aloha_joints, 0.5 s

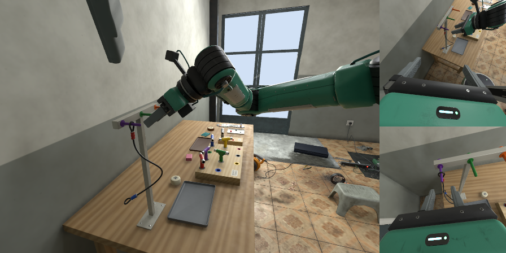R joints 68 37 -58 120 -149 97 65, 646 -162 470, 79 -5 -62, -6 -100 0, 41. L joints 72 30 -25 106 -95 100 -15, 591 134 642, 33 -65 -68, -94 -28 -19, 110. Torso joints 768. Camera 430 265 615, 25 -91 -34, -97 -25 -3
[1.260, 0.528, -0.445, 1.848, -1.657, 1.738, -0.261, 1.00, 1.183, 0.651, -1.017, 2.099, -2.593, 1.691, 1.139, 0.37, 0.768]

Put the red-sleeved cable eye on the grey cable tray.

[1.259, 0.529, -0.444, 1.849, -1.656, 1.738, -0.261, 1.00, 1.164, 0.645, -1.044, 2.021, -2.626, 1.606, 1.123, 0.37, 0.768]
